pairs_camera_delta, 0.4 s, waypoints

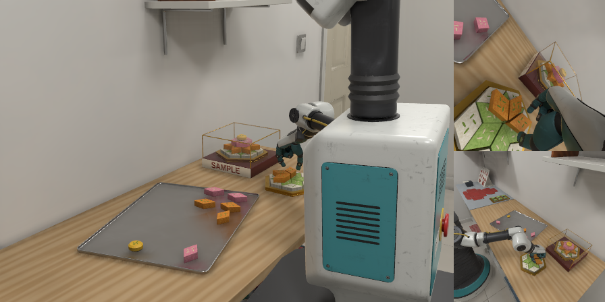R 210 46 1600, 14 85 50, -83 -17 53, 23, tips 15 20 124, 15 74 125, 6 43 73, -10 42 63, -22 41 57. Base. Camera 610, -2 -95 -32

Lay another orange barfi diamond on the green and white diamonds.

position x=-101 y=+17 z=-93 rotation rx=-6.1 ry=+5.1 rz=+1.1 grip=+5 thumb thumb_x=+0 thumb_y=-3 thumb_z=+0 index index_x=+0 index_y=+3 index_z=+0 middle middle_x=+0 middle_y=+0 middle_z=+1 ring ring_x=+0 ring_y=-1 ring_z=+2 little little_x=+0 little_y=-2 little_z=+2 | base forward=+0 left=+0 turn_left=+0.0
